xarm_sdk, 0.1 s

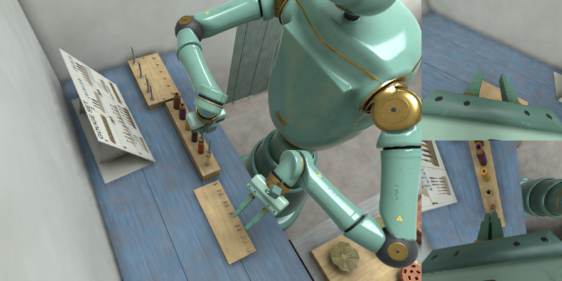R 410 -73 959, -2 -21 -98, -100 0 2, 4. L 438 247 965, 78 19 -60, 25 -97 1, 36. Base. Camera 688 425 1814, -28 -45 -85, -89 45 6
right.set_servo_cartesian([409.7, -73.4, 958.7, 178.8, -12.1, -90.0])
right.set_gripper_position(28)
left.set_servo_cartesian([437.5, 246.5, 965.1, 179.2, -53.3, 14.8])
left.set_gripper_position(277)
base.move(0.0, 0.0, 0.0)

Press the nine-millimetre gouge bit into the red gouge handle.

right.set_servo_cartesian([410.1, -74.4, 943.3, 178.6, -12.2, -90.0])
right.set_gripper_position(1)
left.set_servo_cartesian([438.2, 246.3, 964.5, 179.2, -53.2, 14.8])
base.move(0.1, 0.1, 0.0)
